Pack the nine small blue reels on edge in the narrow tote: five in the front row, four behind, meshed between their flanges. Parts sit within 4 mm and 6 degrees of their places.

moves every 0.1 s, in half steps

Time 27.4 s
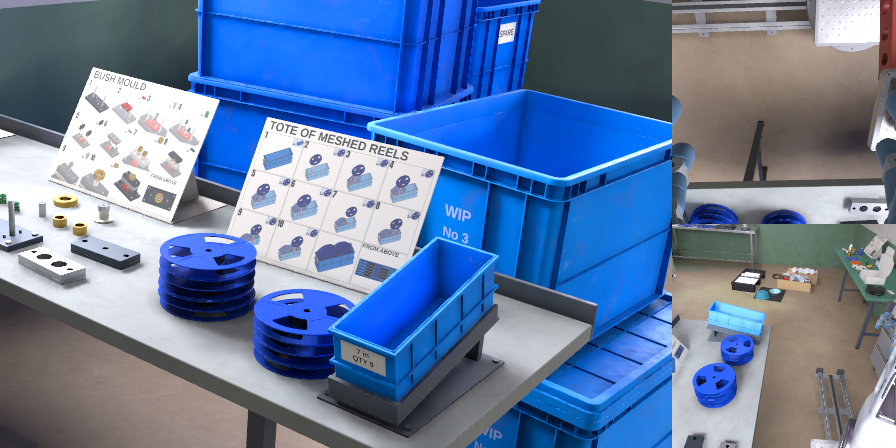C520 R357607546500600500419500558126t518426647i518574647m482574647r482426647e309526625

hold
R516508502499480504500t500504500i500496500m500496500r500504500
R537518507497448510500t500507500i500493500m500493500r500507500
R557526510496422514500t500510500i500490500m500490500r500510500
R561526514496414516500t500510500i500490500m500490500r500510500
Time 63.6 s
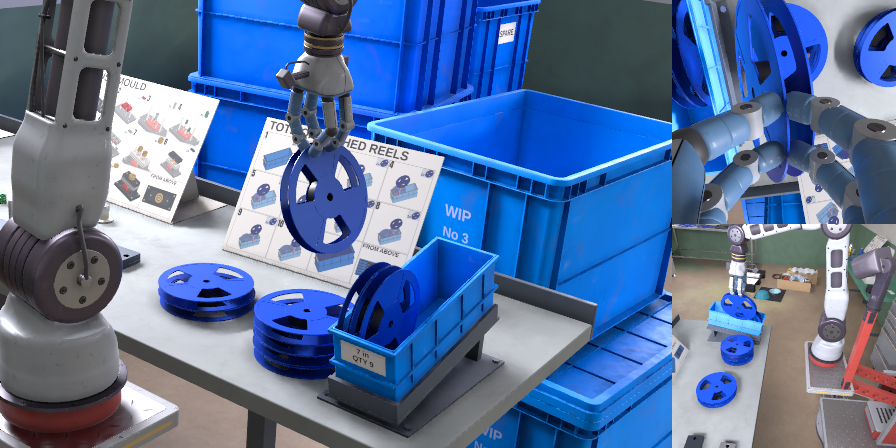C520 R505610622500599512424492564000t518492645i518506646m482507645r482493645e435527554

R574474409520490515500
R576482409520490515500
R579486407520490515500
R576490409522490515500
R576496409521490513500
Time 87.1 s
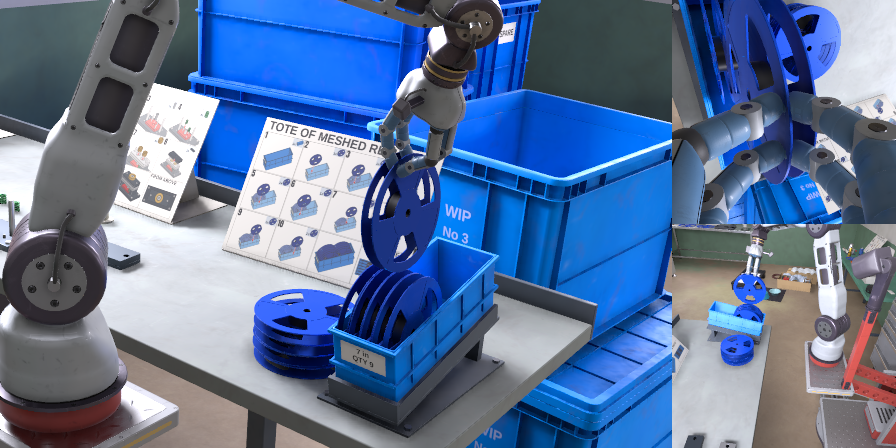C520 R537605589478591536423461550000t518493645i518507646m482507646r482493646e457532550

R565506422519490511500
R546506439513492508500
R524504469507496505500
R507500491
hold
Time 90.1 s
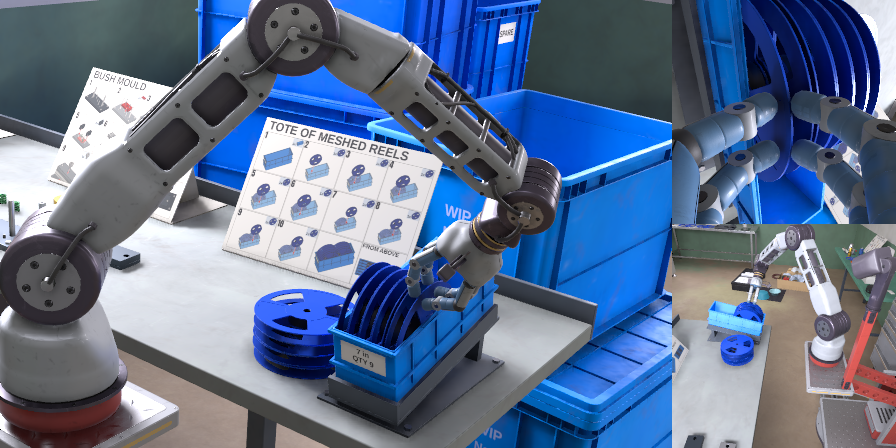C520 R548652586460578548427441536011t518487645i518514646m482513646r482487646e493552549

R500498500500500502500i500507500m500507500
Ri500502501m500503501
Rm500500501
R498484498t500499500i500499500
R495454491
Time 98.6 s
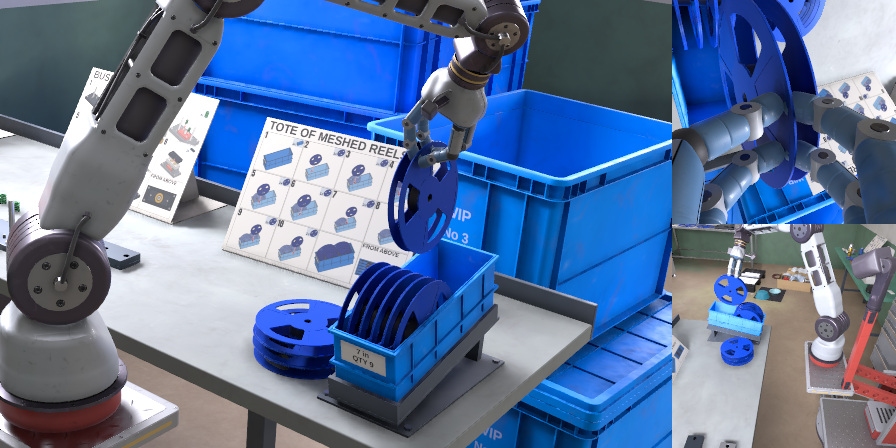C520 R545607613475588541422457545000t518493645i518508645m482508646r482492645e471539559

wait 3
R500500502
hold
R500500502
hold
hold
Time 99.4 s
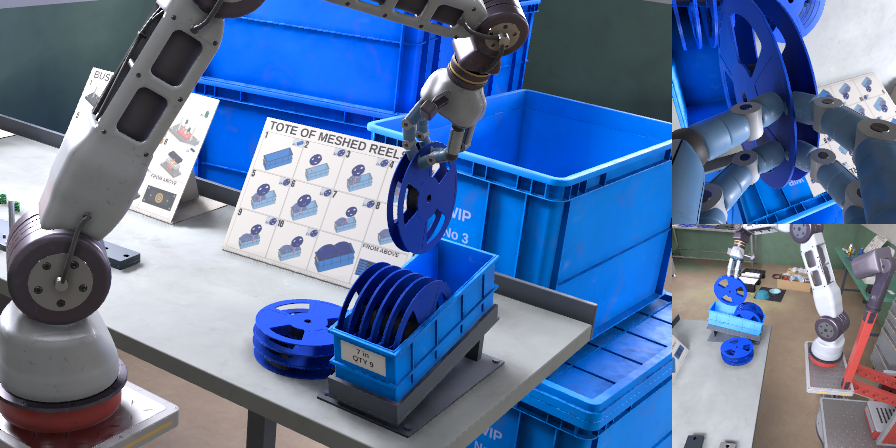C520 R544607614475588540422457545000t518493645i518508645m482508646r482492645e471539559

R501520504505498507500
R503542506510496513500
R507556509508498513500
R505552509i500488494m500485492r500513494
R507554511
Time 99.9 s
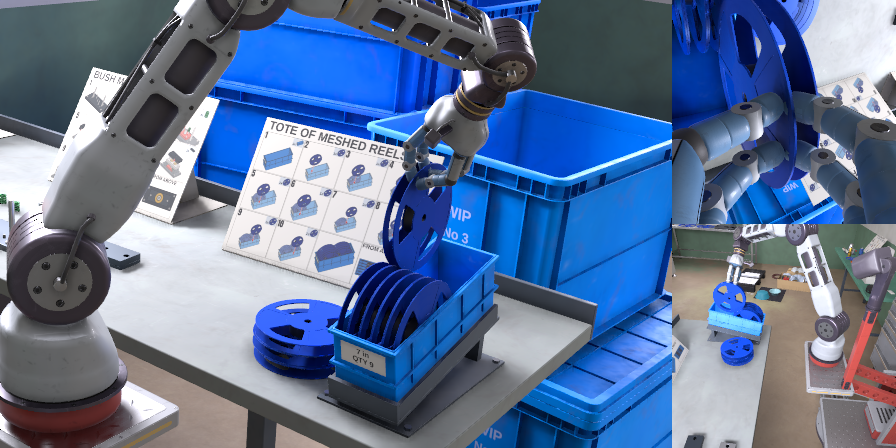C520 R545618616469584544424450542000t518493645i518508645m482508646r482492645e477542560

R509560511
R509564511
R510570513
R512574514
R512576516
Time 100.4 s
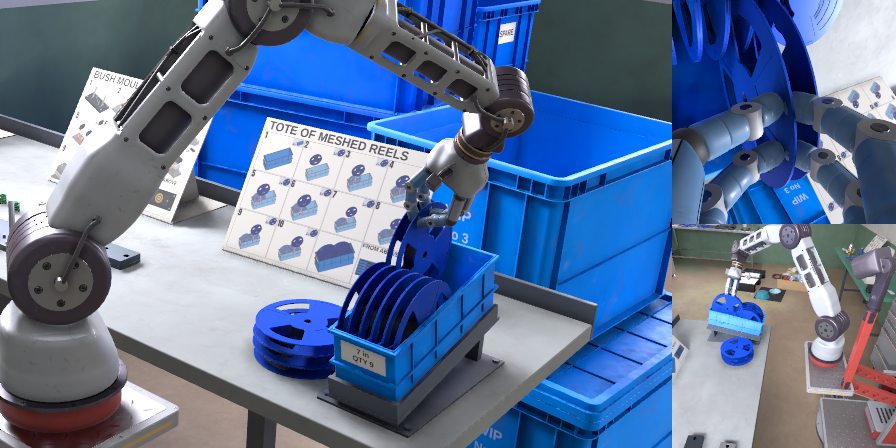C520 R548635619468584544424450542000t518493645i518508645m482507646r482492645e483547563

R512568514
R511558511
R509544507
R505534505t500505498i500491496m500488494r500510496
R504520503502498502500t500502500i500497499m500496499r500503499
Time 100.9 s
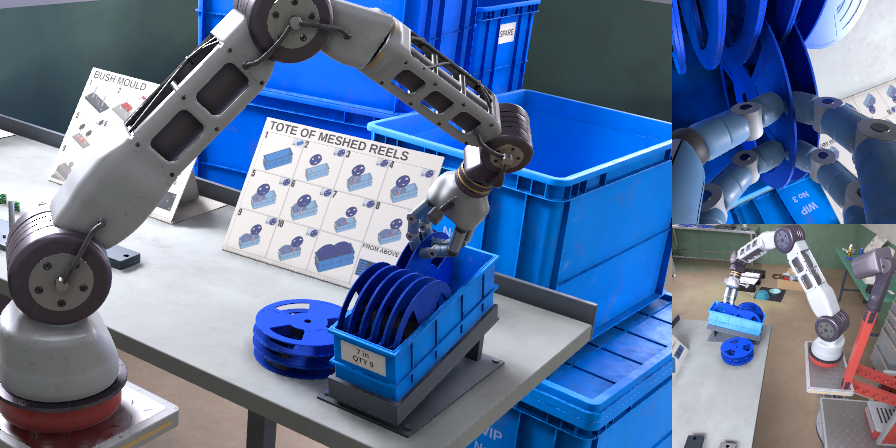C520 R550648621468584544424450542000t518492645i518508645m482508646r482492645e489552566

R502508500503498504500t500499500i500501500m500501500r500499500
R504502497507498509500
R506500497511498511500t500498500r500498500
R504498497510496513500i500500499m500501499
R500494498509496511500t500497500i500502499m500502499r500497500
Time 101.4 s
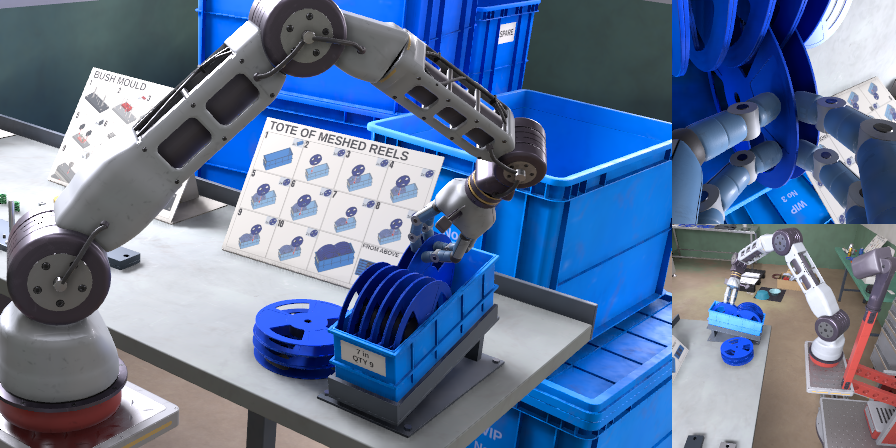C520 R550648621460578548428441536004t518491645i518510646m482510646r482490645e494556565

R500494498t500497500r500497500
Ri500502500m500502500
Rm500501500r500499500
Rm500502500
Rt500499501i500502501m500502501r500499501
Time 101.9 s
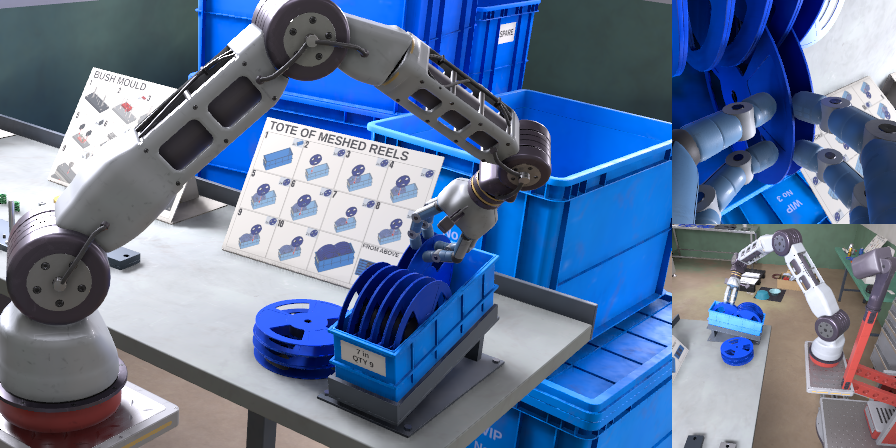C520 R550647621459576549429439535009t518488645i518512645m482512646r482488645e495557565

R498482498t500498501m500502501r500498501
R493452493i500502501m500502501
R479440493497500494500t500496500i500504500m500503500r500496500
R455460504488498480500t500497500i500503500m500503500
R435484516484496472500i500503500r500497500
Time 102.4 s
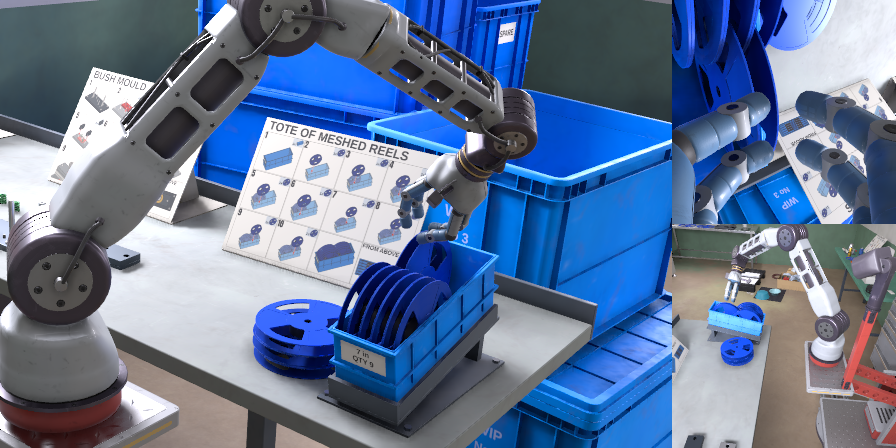C520 R546638620463580547426444537016t518484646i518516646m482515646r482484646e487550564

R427498521480494467500
R429504517480494467500
R429506519480494467500
R431512517480496467500
R431516519480496467500
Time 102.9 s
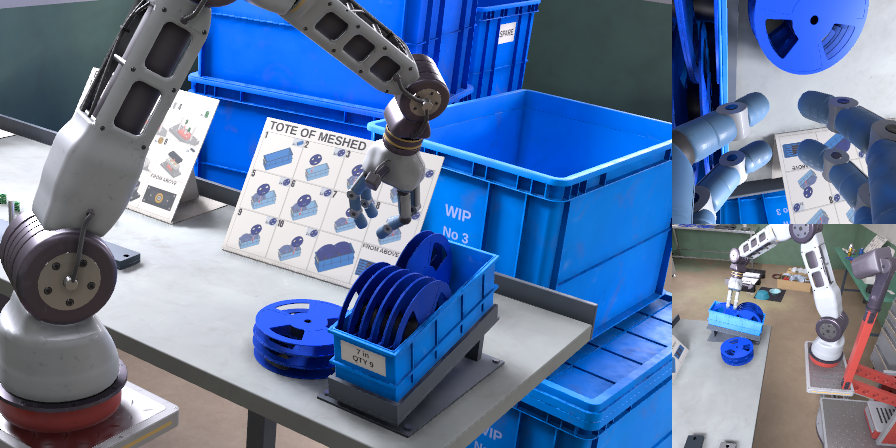C520 R528640625489595529411477540018t518483646i518517646m482517647r482483646e464537565

R433520517480496467500
R433524517480494467500
R433528517480494467500
R435530518480496467500
R437534516480496467500
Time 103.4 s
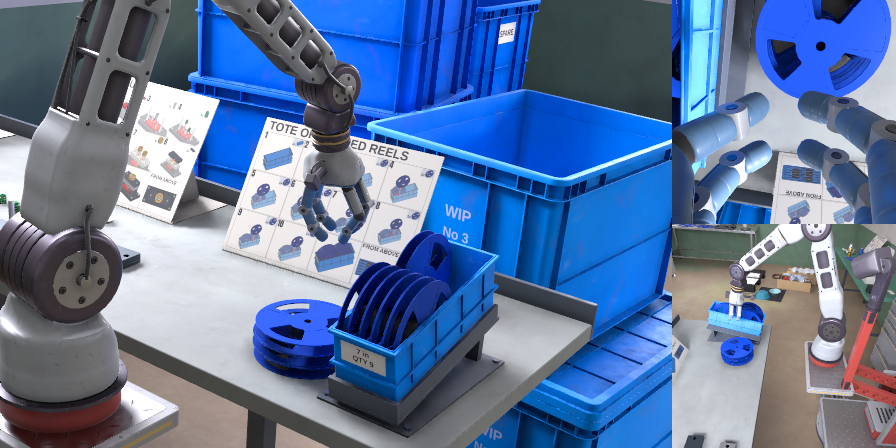C520 R512647628516598513408510537018t518483646i518517646m482517647r482483646e448531566

R439538516480496469500
R440540514480496469500
R442544515480496467500
R444544515480494467500
R448548515482494467500
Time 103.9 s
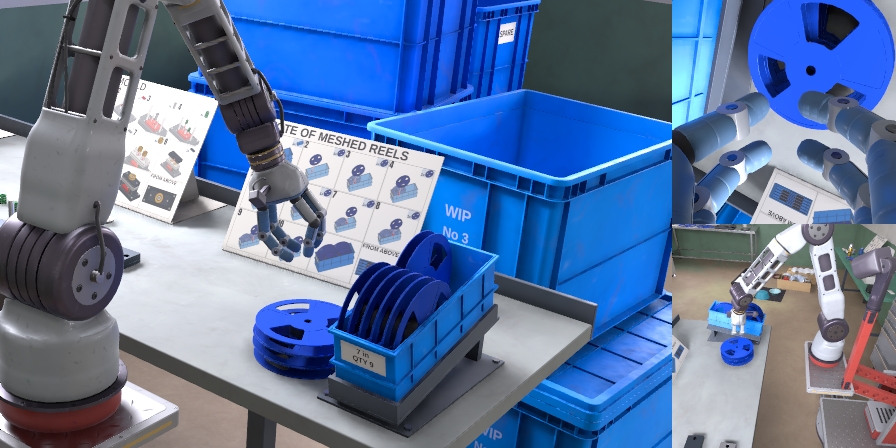C520 R498657632542591498413541528018t518483646i518517646m482517647r482483646e441532574

R450550514482496467500
R450554514482496467500
R454556514480496465500
R456556510480496465500
R466544510485496474500
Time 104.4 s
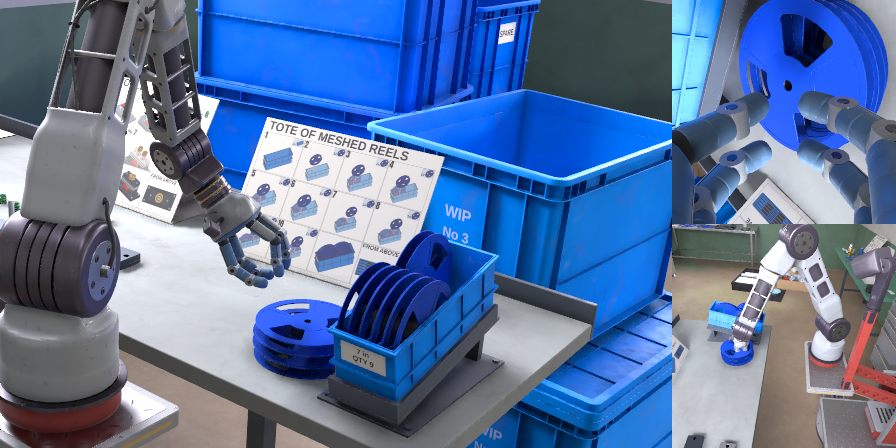C520 R487670634567573486428568516018t518483646i518517646m482517647r482483646e436540595

R481524506494498487500
hold
hold
hold
R490528501
R481554504
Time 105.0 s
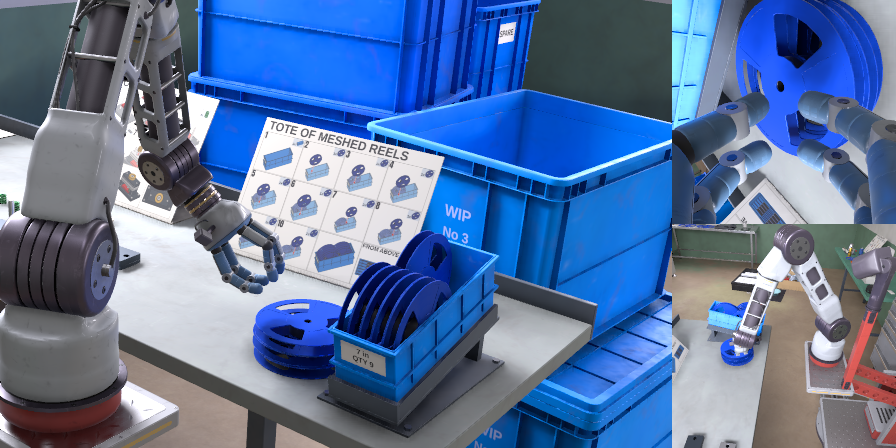C520 R485673635569571486430570515018t518483646i518517646m482517647r482483646e434544602

R479566505
R485554504
R492544503
R498534500
R504524499
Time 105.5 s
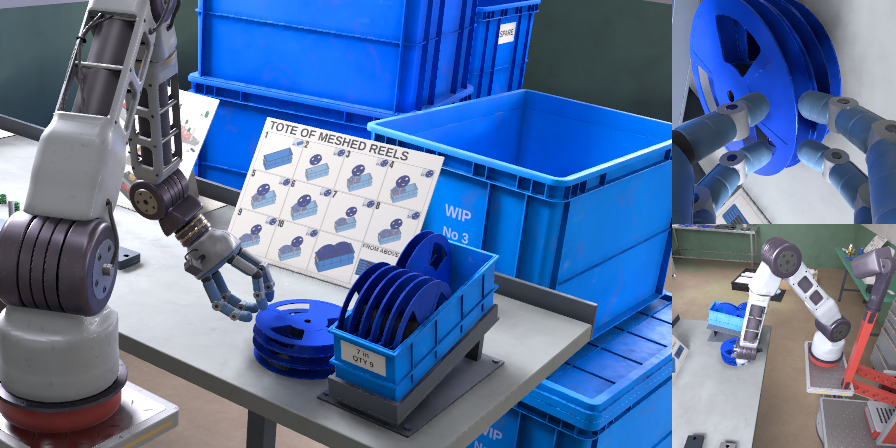C520 R482686636569571485431570514018t518483646i518517646m482517647r482483646e434553613

R510516497
R514508498
R517504496
R515500496
R513500496t500501500i500499500m500498500r500501500
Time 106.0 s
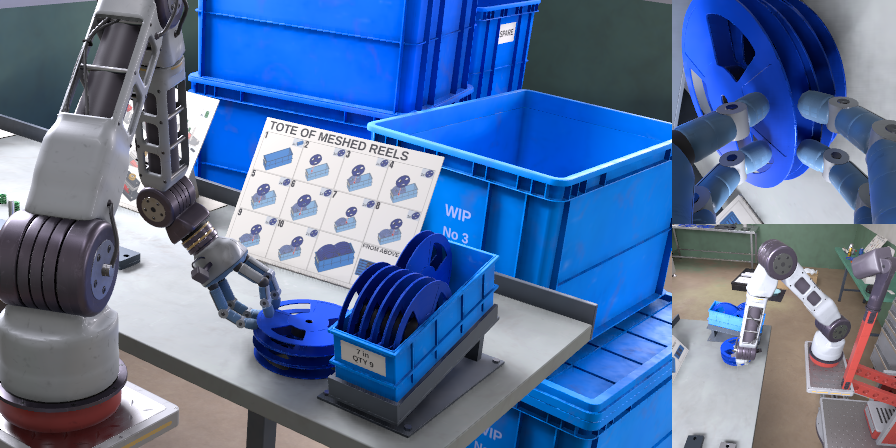C520 R485689635569571486430570514018t518483646i518517646m482516646r482483646e437554615

R510500499t500504500i500496500m500495500r500504500
R506500499
R504498501t500504500i500496500m500495500r500504500
R502496500t500504500i500496500m500495500r500504500
Rt500504500i500496500m500495500r500504500
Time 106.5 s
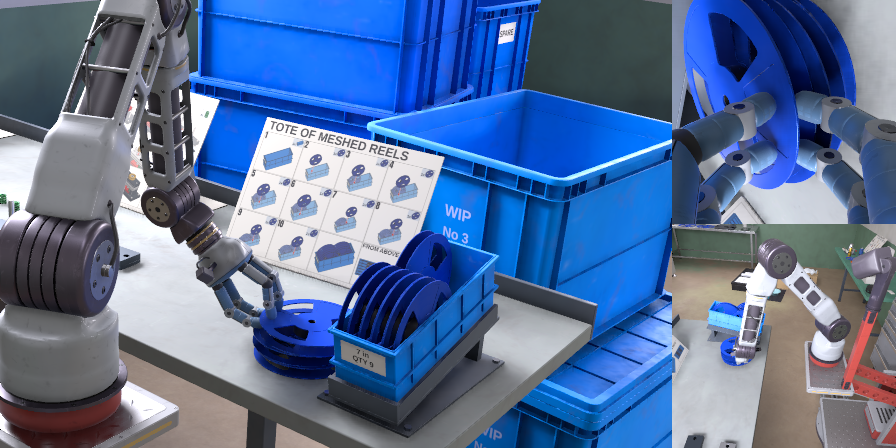C520 R487688635569571486430570514008t518488646i518513646m482511647r482487646e438554614

Rt500504500i500496500m500495499r500504500
Rt500499500i500501500m500500499r500502500
Rt500503498i500494497m500492496r500506497
Rt500508496i500488494m500486493r500512494
R500492500t500511495i500483492m500481491r500516492
R500476500m500482492
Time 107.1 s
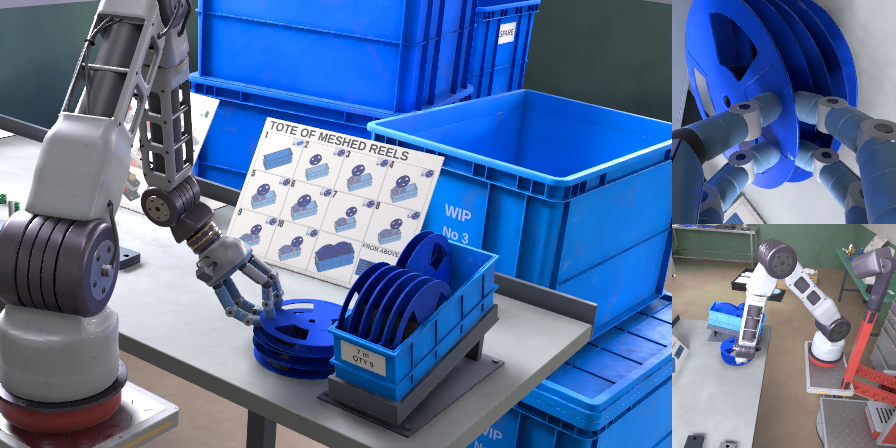C520 R487688635569571486431571514003t518492645i518510646m482509646r482489646e438554614

R502458500
R502442500i500486494r500516493
R506422499501500504500m500485493
R510402497505502509500i500488495
R517386494510504517500
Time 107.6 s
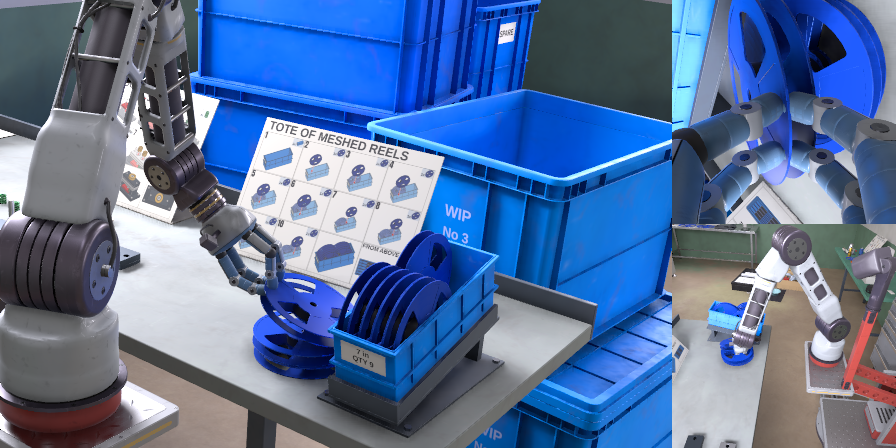C520 R488671635567573486429569515000t518493645i518507645m482507646r482492645e436543599

R521380493517506526500r500512494
R526378489520506531500
R532382488520508533500
R538384487520506533500
R543386483520506533500
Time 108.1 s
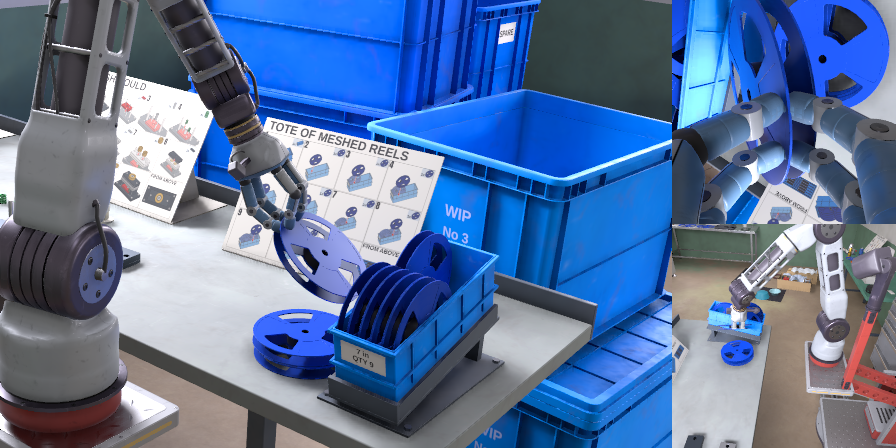C520 R494642632546589496415545529000t518493645i518507645m482507646r482492645e434529566

R549390478520506533500
R555394477520508533500
R562400472520508533500
R569404469520506533500
R577414466520506533500
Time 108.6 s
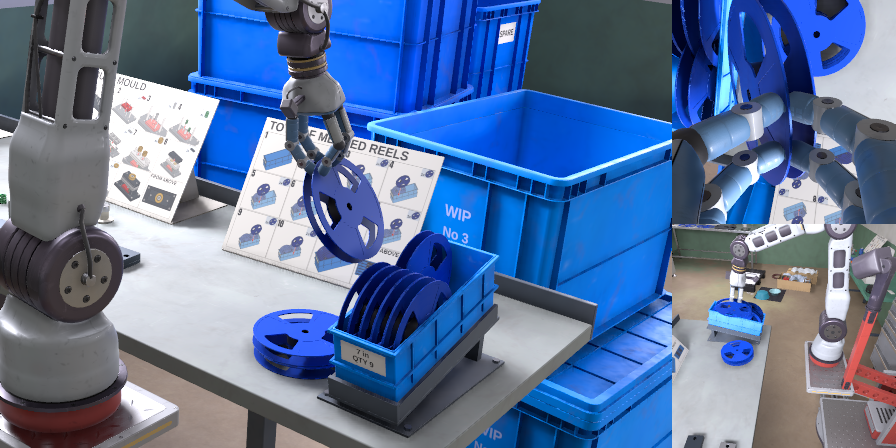C520 R508616626518598511409513540000t518493645i518507645m482507646r482492645e433527554

R586422463520506533500
R594434460520506533500
R601446455520506533500
R605462453520508533500
R609476452520508533500
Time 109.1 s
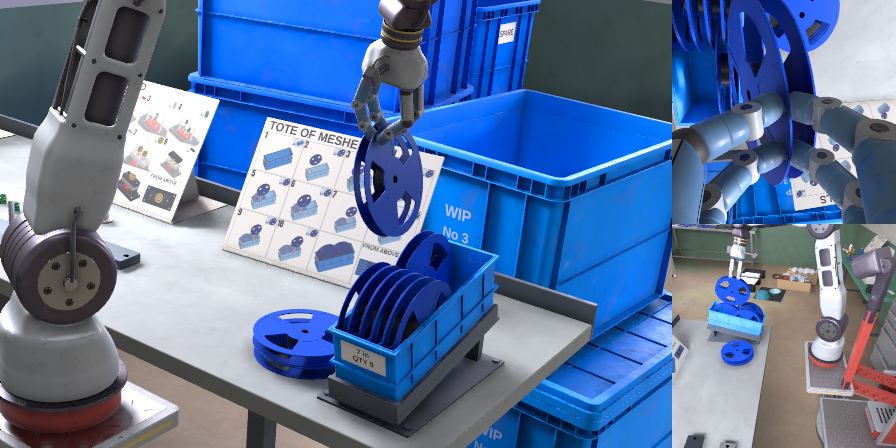C520 R530600616491595528413479545000t518493645i518507645m482507646r482492645e451531557

R605492453518508531500
R596504458517506526500
R569508469514504520500
R534506484
hold
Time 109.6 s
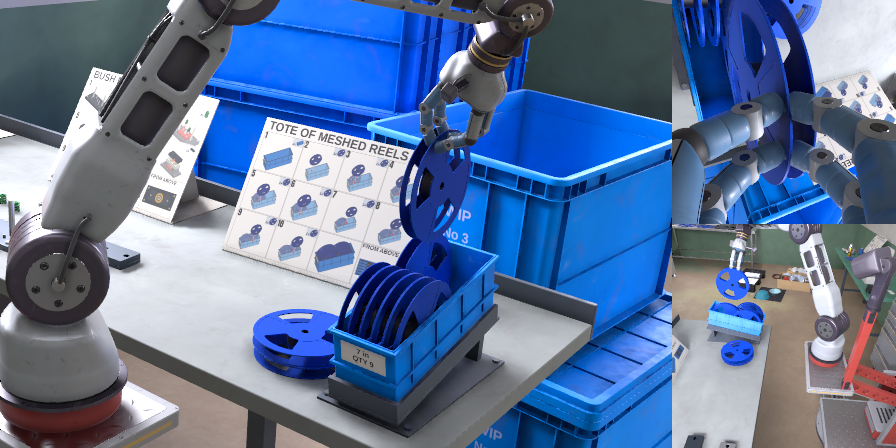C520 R550599608474587541422456544000t518493645i518507645m482507646r482492645e475540557

hold
hold
R501526508
R500550516500498500500
R499564520
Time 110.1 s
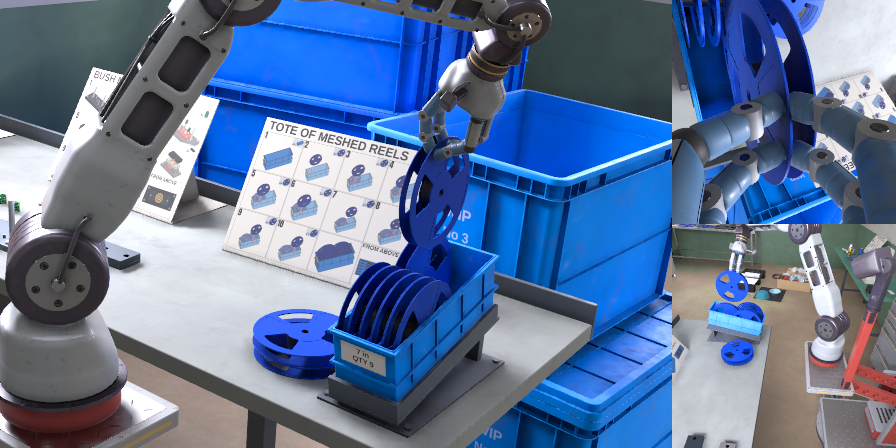C520 R550604609474588541421456544000t518493645i518507645m482507646r482492645e475541558

R500556516
R502554514
R502554512
R505554511
R507558509
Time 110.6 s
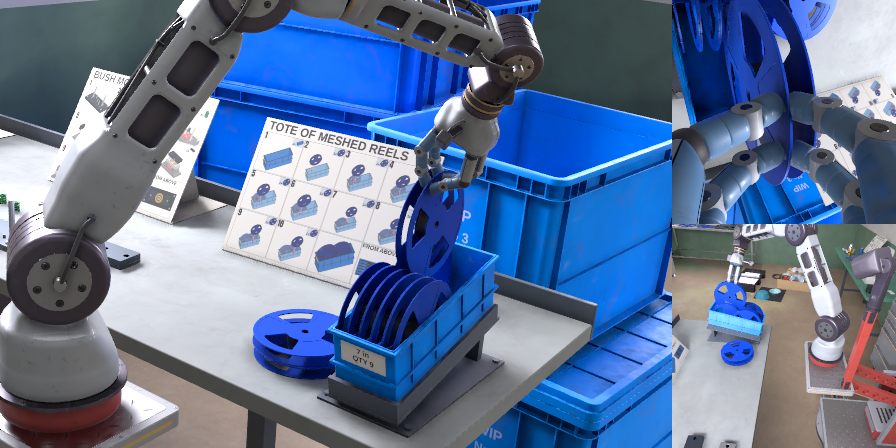C520 R550618613473588540421456543000t518493645i518507645m482507646r482492645e478543560

R511564511
R510570513
R510574515
R510576515
R510570515
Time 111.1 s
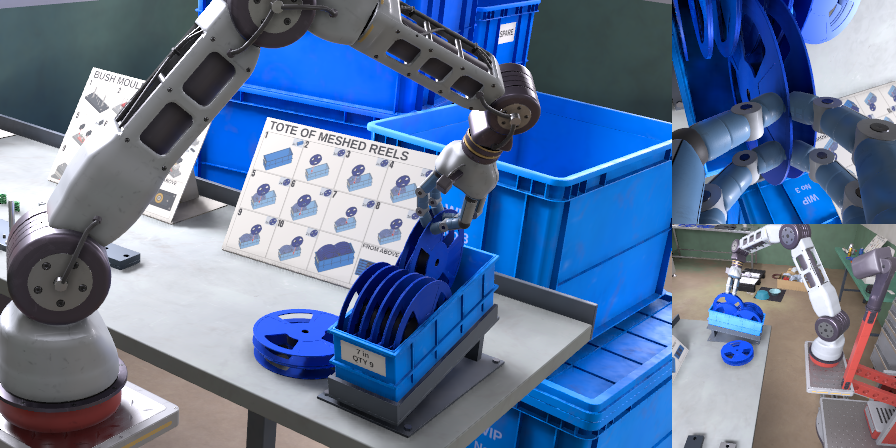C520 R553636616473588540421456543000t518493645i518507645m482507646r482492645e485548563

R508558513
R507544509
R505534507t500505497i500491495m500490495r500509496
R504518503502500500500t500502500i500497499m500496499r500503499
R504508501503498504500t500499500i500501500m500501500r500499500
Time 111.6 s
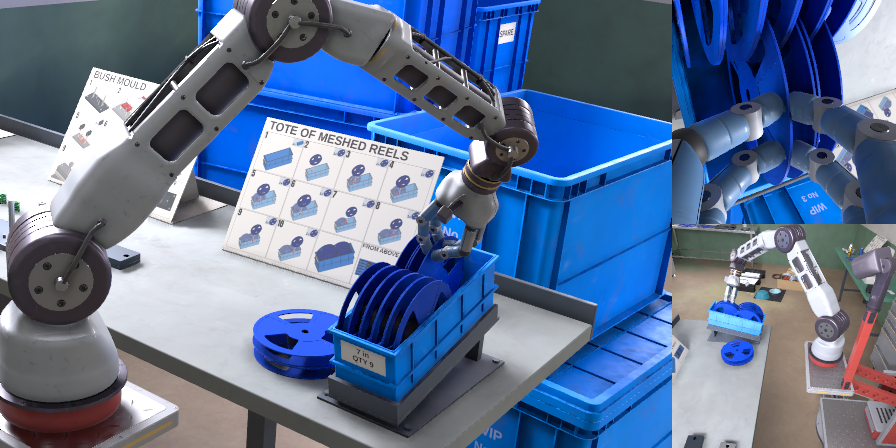C520 R554647619473587541421456543000t518493645i518508645m482507646r482492645e490552566

R504502497507498509500
R506502497508498513500t500499500i500501500r500499500
R503496496508496513500t500498500m500501500r500499500
R502494498507496511500t500497500i500502499m500502499r500497500
R500494498505498507500t500497500m500502499
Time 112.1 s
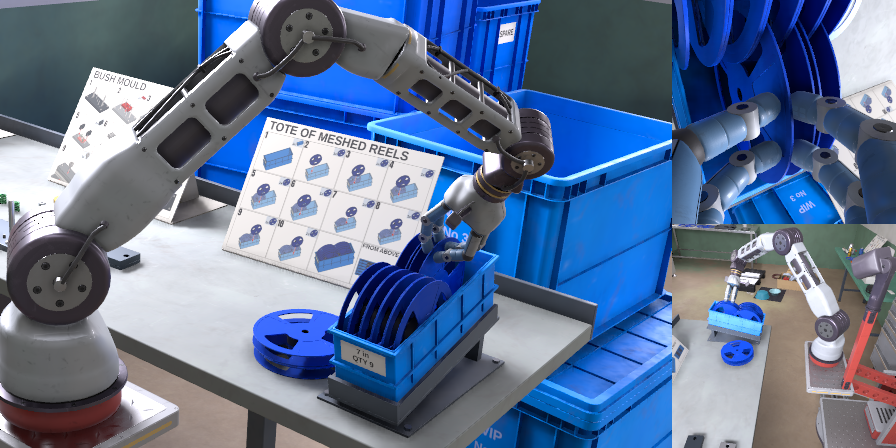C520 R555647618465582545424447538004t518491645i518510646m482509646r482490645e494556565

hold
Rt500500499i500501500m500501500
Rt500499501i500502501m500503501
Rt500498501i500502501m500503501r500498501
R498482498i500502501m500503501
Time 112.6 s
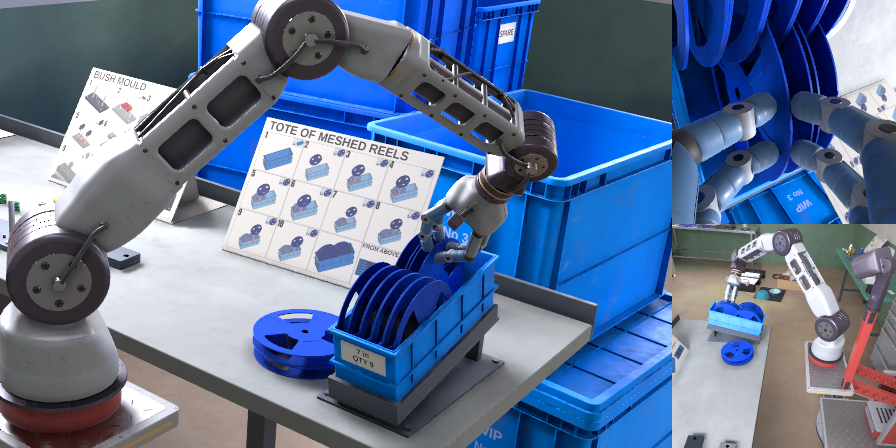C520 R555646618463581546425445537009t518488646i518512646m482512646r482488645e495557565

R493450491t500498501i500502501r500498501
R474440495495500493500t500496501i500504501m500504501r500496501
R446462509488498480500m500504500
R422488524482496471500m500503500
R414502525478496467500
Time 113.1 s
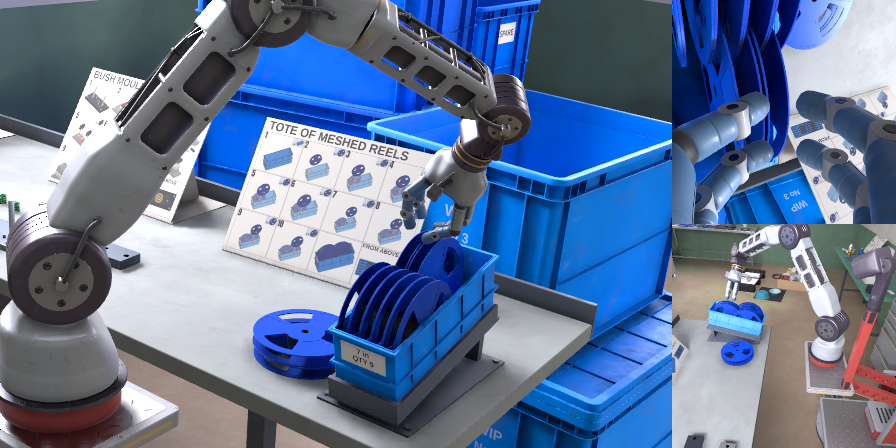C520 R546637619472587540419456540017t518483647i518516647m482517647r482484647e481546564

R416510525478496467500
R418516526478496467500
R420522528478498467500
R420526526478498467500
R420532524476496467500
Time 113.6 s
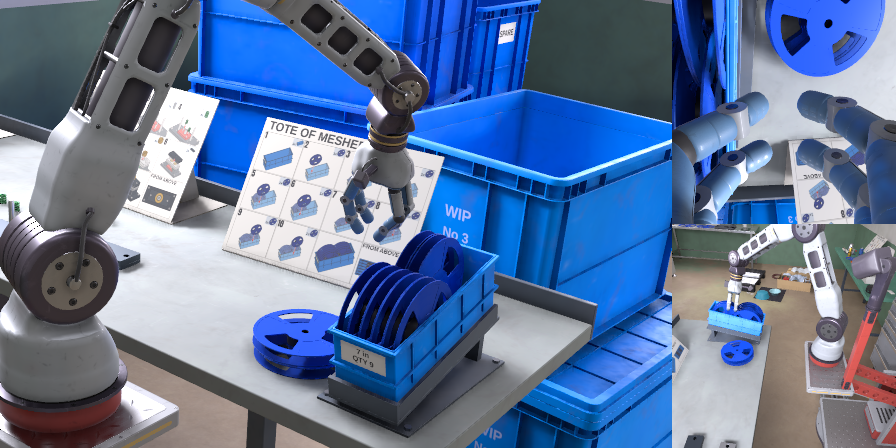C520 R526642625499598522410489543018t518483647i518517647m482517647r482483647e458534566

R422536524476496467500
R424540524478496467500
R426544523478498467500
R428548523478498467500
R430552523478496467500
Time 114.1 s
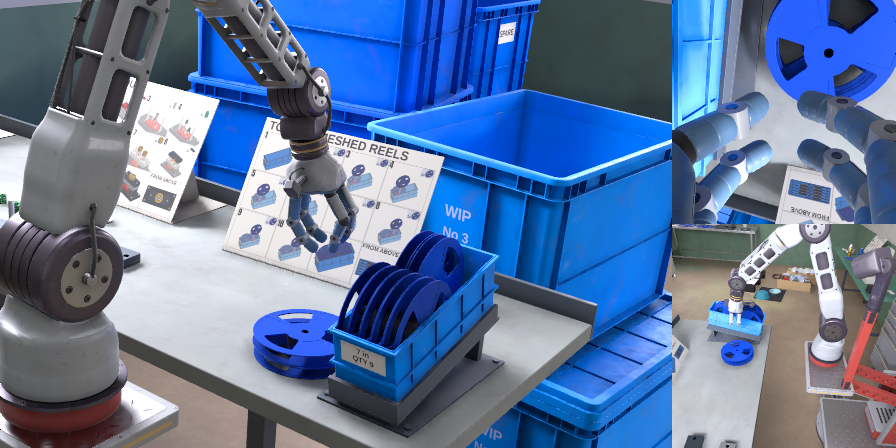C520 R510651629524597504410520539018t518483647i518517647m482517647r482483647e445532571

R435556520478496467500
R437558520478498467500
R439562520480498467500
R443564519480496467500
R445568517480496465500
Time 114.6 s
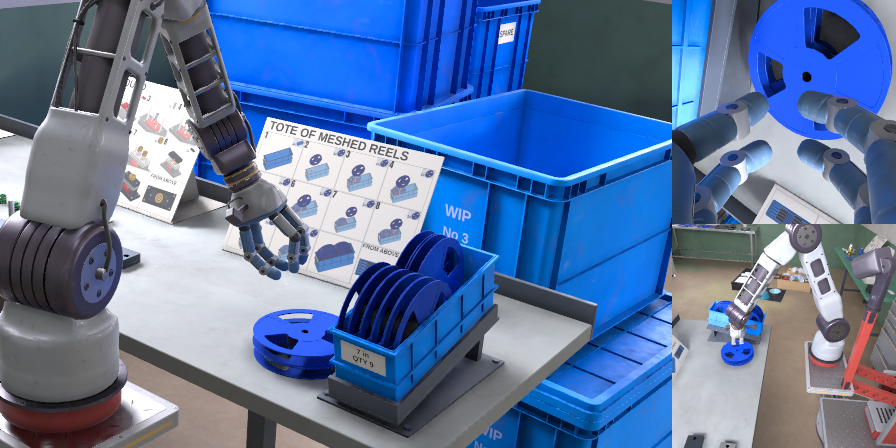C520 R493667634553584487421554528018t518483647i518517647m482517647r482483647e440538590

R447570517480496465500
R460556513483498474500
R481530506492500487500
R496506501
R500500500500500500500
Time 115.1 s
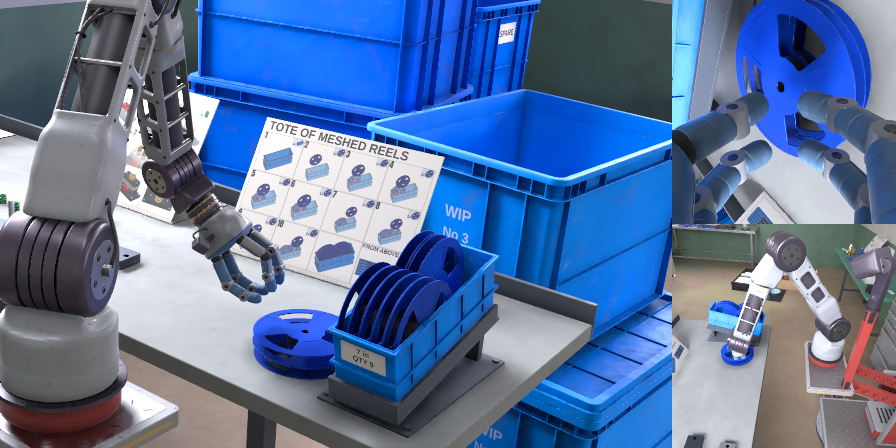C520 R485677637568571480432571520018t518483647i518517647m482517647r482483647e435548608

hold
R498504500
R490526503
R481550508
R481560508
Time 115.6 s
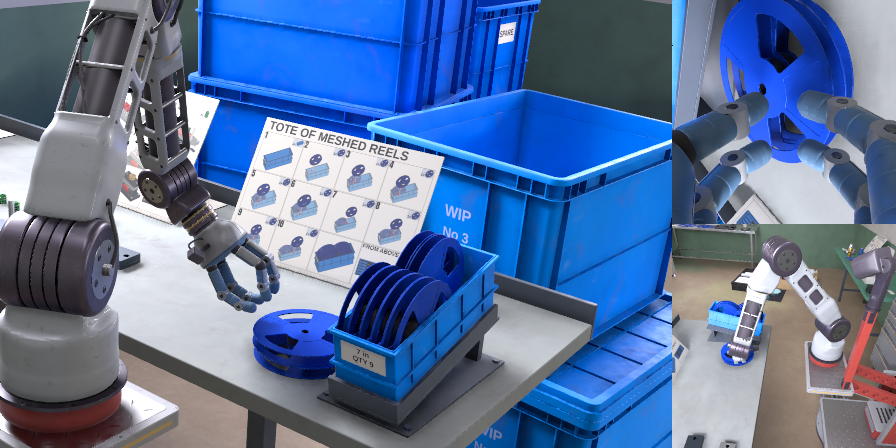C520 R483684638568571480432571520018t518483647i518517647m482517647r482483647e435551612

R485552504
R492542503
R498534502
R504524499
R511516495
